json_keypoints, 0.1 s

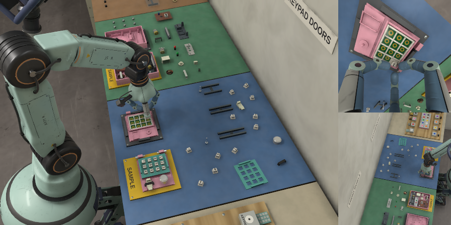R 289 129 36, 3 2 -100, 0 100 2, 20, tips 0 -19 133, 15 9 133, -15 9 133. Base. Camera 239 -706 936, 10 66 -74, 97 -22 -6
{"arm": {"points": [285.2, 126.5, 156.3, 288.8, 109.2, 35.9, 288.6, 149.6, 36.9], "thumb": [0.0, -19.0, 133.1], "index": [15.4, 9.1, 133.3], "middle": [-15.5, 8.8, 133.2]}, "base": [0.0, 0.0, 0.000]}

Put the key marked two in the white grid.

{"arm": {"points": [287.5, 125.9, 170.3, 291.0, 107.3, 49.9, 290.8, 150.3, 50.9], "thumb": [0.0, -19.2, 133.1], "index": [17.5, 10.5, 133.4], "middle": [-17.2, 9.9, 133.4]}, "base": [-0.2, 0.2, 0.000]}
